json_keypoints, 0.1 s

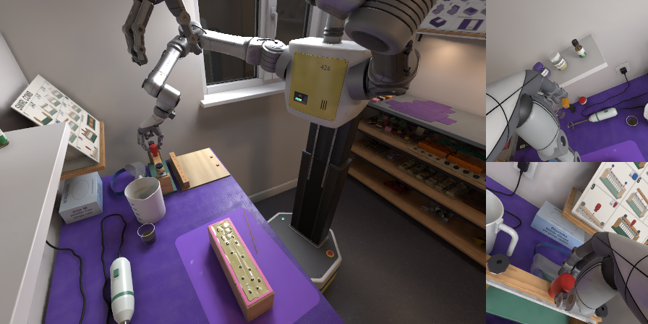R 623 -428 171, 0 1 -100, 92 -39 0, 23, tips 15 31 134, 27 71 135, 7 71 135, -11 47 60. L 674 -6 607, 0 0 -100, -100 0 0, 104, tips 9 10 133, 25 -112 135, 6 -113 135, -11 -113 131. Base. Camera 893 460 687, -54 -61 -58, -74 67 -1
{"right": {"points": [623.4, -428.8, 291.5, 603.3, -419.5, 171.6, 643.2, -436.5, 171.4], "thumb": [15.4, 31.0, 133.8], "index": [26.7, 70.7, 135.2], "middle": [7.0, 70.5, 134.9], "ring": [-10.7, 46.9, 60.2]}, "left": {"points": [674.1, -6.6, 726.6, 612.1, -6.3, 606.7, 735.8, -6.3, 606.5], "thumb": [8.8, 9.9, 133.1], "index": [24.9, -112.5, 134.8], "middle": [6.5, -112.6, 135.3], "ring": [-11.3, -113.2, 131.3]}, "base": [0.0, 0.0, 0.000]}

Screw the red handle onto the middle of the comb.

{"right": {"points": [623.7, -428.6, 289.2, 614.7, -416.9, 169.3, 632.9, -438.6, 169.1], "thumb": [14.4, 47.0, 129.7], "index": [25.1, 62.7, 133.2], "middle": [6.5, 63.0, 132.1], "ring": [-10.7, 46.1, 60.6]}, "left": {"points": [675.2, -6.0, 726.0, 613.2, -5.8, 606.1, 736.9, -5.8, 605.9]}, "base": [0.0, 0.0, -0.001]}
